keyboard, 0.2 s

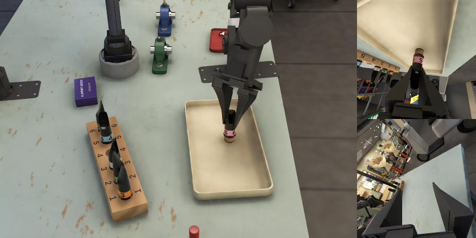R -500 559 643, 56 25 -79, -73 61 -32, 75. L 93 623 685, -29 76 -58, 91 2 -42, 22. Camera 681, -2 67 74, 100 2 0

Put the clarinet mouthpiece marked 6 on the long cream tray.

L> f1 w1 z24
